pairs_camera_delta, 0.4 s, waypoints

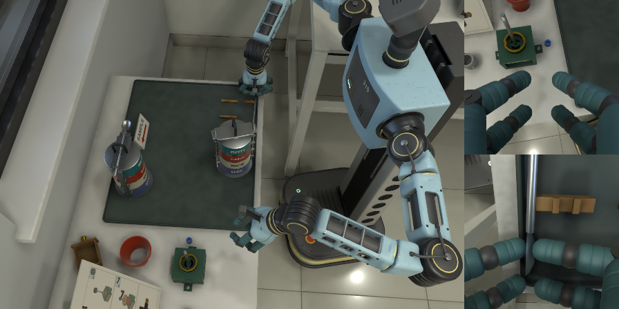R 79 -228 1582, 0 50 86, -100 -2 1, 3, tips 19 -18 107, 19 1 105, -19 2 105, -19 -21 108. L 24 194 1070, -56 30 77, 23 -84 49, 18, tips 18 17 131, 19 -17 131, -19 -17 131, -19 17 131. Base. Camera 1260, 0 -50 -87

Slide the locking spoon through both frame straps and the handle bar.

R: position x=-2 y=+0 z=-1 rotation rx=-0.1 ry=-0.1 rz=+0.2 grip=-3 thumb thumb_x=+0 thumb_y=+15 thumb_z=-9 index index_x=+0 index_y=-16 index_z=-13 middle middle_x=+0 middle_y=-15 middle_z=-10 ring ring_x=+0 ring_y=+24 ring_z=-16 | L: position x=-1 y=+0 z=+0 grip=+1 index index_x=+0 index_y=-1 index_z=+0 middle middle_x=+0 middle_y=+0 middle_z=+0 ring ring_x=+0 ring_y=+0 ring_z=+0 | base forward=+0 left=+0 turn_left=+0.0
